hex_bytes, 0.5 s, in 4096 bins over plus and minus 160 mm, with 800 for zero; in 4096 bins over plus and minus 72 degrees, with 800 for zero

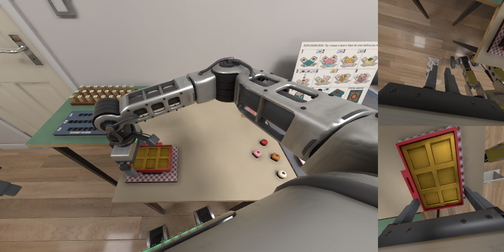R -176 410 199, 0 100 0, 3 0 -100, 108. L -415 311 72, 0 100 0, 100 0 1, 18. Base. Head -20 50. Camera 1266, 0 77 64, 100 0 0

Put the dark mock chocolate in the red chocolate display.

8088016AA800800800039800800800800800800D5C800800800800800
